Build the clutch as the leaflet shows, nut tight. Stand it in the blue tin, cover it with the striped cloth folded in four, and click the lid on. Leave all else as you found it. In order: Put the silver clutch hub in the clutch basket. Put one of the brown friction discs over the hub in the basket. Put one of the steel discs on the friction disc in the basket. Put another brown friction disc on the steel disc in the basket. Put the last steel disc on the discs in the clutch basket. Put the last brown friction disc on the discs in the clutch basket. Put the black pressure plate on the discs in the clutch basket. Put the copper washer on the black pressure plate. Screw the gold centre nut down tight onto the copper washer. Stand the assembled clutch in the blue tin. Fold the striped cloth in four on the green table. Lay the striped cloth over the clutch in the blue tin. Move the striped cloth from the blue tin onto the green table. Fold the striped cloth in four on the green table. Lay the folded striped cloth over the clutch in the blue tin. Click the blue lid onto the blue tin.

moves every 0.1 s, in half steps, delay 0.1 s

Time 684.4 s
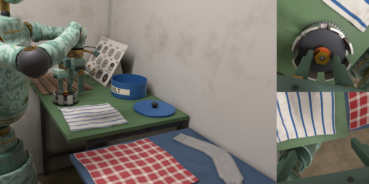C519 R445592518500600500550500413110e429551449 L418623587501600500448501414038e422557658

L500500500500434500500
L500500500500474500500
hold
L498498500
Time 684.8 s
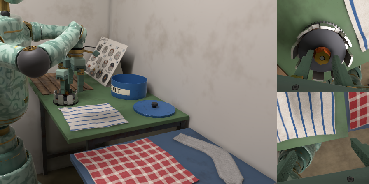C519 R446592518500600500550500413110e429551449 L419623587501600500476501403038e422555657

L498498500500502500462
hold
L500500500500500500500
hold
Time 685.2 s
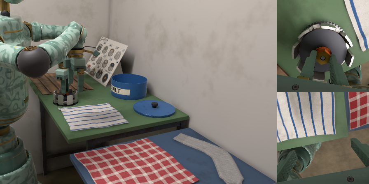C519 R445592518500600500550500413110e429551449 L419623587501600501475501403026e422555657

L500500498500506500500
L500500498500544500500
L500500498500586500500e497524504
L500500500500608500500
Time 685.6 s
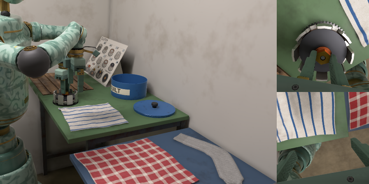C519 R445592518500600500550500413110e429551449 L419623587501600501448501414026e422557658

L500500500500612500500
L500500498500612500500
L500500498500612500500
L500500498500612500500e494530503
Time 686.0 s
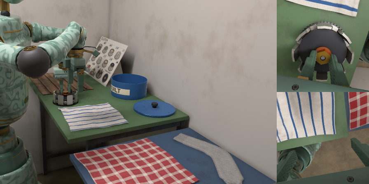C519 R445592518500600500550500413110e429551449 L419623587501600500401501488026e421561658

L498500498500612500500
L498500500500612500500
L498500500500614500500
L498500500500612500500e494530501
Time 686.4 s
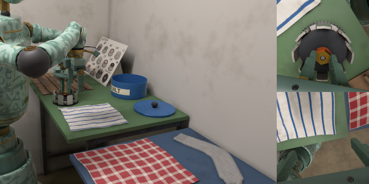C519 R446592517500600500550500413110e429551449 L419623587501600500423501564026e419566659

L498500500500612500500
L498500498500612500500
L498500498500612500500e492528497
L498500500500612500500
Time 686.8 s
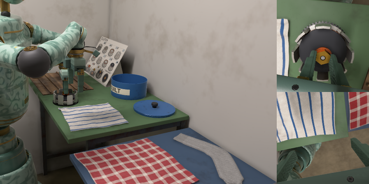C519 R446592518500600500550500413110e429551449 L419623587501600500482500598026e418572659

L498500500500612500500
L498500500500612500500e492530497
L498500500500612500500
L498500500500612500500
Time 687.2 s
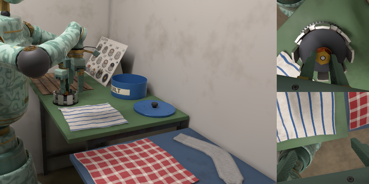C519 R446592517500600500550500413110e429551449 L419623587501600500566499575026e416578658

L498500500500612500500e491532493
L498500500500612500500
L500500500500612500500
L500500500500612500500e487532492
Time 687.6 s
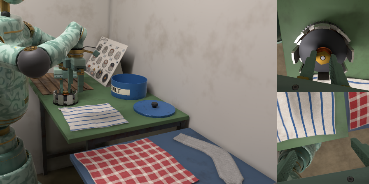C519 R446592518500600500550500413110e429551449 L419623587501600500599499514026e414584657

L500500500500610500500
L500500500500612500500
L500500500500604500500e487532490
L500500500500568500500
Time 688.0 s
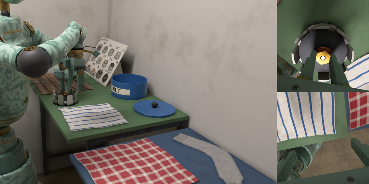C519 R445592517500600500550500413110e429551449 L419623587501600500580500440026e412591655

hold
L500500498500504500500
hold
L500500498500500500512
hold
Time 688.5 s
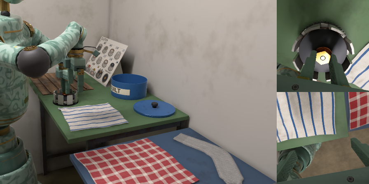C519 R445592518500600500550500413110e429551449 L419623587501600500572500431026e411592655

hold
hold
L498498500500492500500
L498498500500458500500
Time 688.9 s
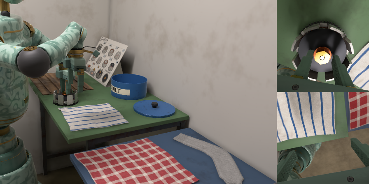C519 R445592518500600500550500413110e429551449 L419623587501600500574500432038e411592655

L498500500500420500500
L498500500500398500500e510474511
L500498500500394500500
L500498500500394500500
